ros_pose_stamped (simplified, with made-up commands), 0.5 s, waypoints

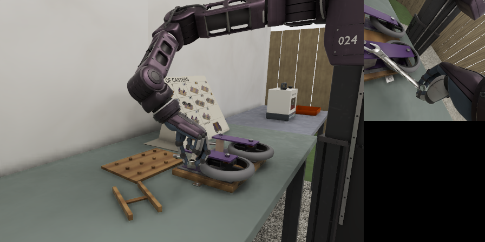R 363 -241 97, -2 2 -100, -71 70 3, 13, tips 13 26 104, 20 51 105, 5 52 105, -8 36 47, -18 36 43. Base. Camera 738 164 307, -63 -75 -21, -76 64 1
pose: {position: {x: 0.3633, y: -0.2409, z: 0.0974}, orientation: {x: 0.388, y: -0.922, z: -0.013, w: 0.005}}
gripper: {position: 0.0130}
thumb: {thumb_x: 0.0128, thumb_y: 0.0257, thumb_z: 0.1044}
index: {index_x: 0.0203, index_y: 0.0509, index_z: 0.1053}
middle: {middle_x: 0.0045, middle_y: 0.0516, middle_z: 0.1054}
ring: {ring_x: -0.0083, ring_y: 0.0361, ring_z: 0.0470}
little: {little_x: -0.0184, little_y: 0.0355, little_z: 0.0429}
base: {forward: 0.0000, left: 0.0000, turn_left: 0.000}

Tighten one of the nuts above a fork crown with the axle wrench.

pose: {position: {x: 0.3569, y: -0.2366, z: 0.0973}, orientation: {x: 0.414, y: -0.910, z: -0.013, w: 0.009}}
gripper: {position: 0.0004}
thumb: {thumb_x: 0.0134, thumb_y: 0.0373, thumb_z: 0.1003}
index: {index_x: 0.0193, index_y: 0.0456, index_z: 0.1035}
middle: {middle_x: 0.0045, middle_y: 0.0454, middle_z: 0.1031}
ring: {ring_x: -0.0085, ring_y: 0.0354, ring_z: 0.0466}
little: {little_x: -0.0181, little_y: 0.0356, little_z: 0.0429}
base: {forward: -0.0002, left: 0.0000, turn_left: 0.000}
